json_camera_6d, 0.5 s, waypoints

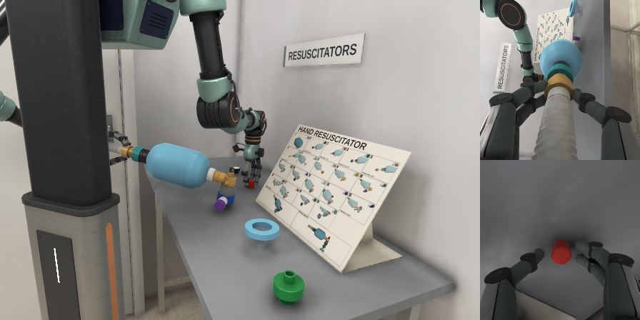R 41 79 1147, -4 97 26, 46 -21 86, 45, tips 0 -32 146, 12 30 147, -12 31 147. L -393 -31 1009, 98 21 -3, -20 97 16, 31, tips 0 25 144, 12 -24 146, -12 -24 145. Base. Camera 396, 4 -97 -25
{"right": {"position": [0.041, 0.079, 1.147], "rotation": [-0.886, -0.155, 0.436, 0.461, -0.209, 0.862], "gripper": 0.045, "thumb": [0.000, -0.032, 0.146], "index": [0.012, 0.030, 0.147], "middle": [-0.012, 0.031, 0.147]}, "left": {"position": [-0.393, -0.031, 1.009], "rotation": [-0.062, 0.150, -0.987, -0.203, 0.966, 0.160], "gripper": 0.031, "thumb": [0.000, 0.025, 0.144], "index": [0.012, -0.024, 0.146], "middle": [-0.012, -0.024, 0.145]}, "base": [0.000, 0.000, 0.000]}

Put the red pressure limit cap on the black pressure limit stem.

{"right": {"position": [0.041, 0.079, 1.147], "rotation": [-0.886, -0.155, 0.436, 0.461, -0.209, 0.862], "gripper": 0.006, "thumb": [0.000, -0.018, 0.146], "index": [0.012, 0.017, 0.147], "middle": [-0.012, 0.018, 0.147]}, "left": {"position": [-0.393, -0.031, 1.009], "rotation": [-0.062, 0.150, -0.987, -0.201, 0.967, 0.160], "gripper": 0.017, "thumb": [0.000, -0.013, 0.124], "index": [0.012, 0.009, 0.130], "middle": [-0.012, 0.008, 0.131]}, "base": [0.000, 0.000, 0.000]}
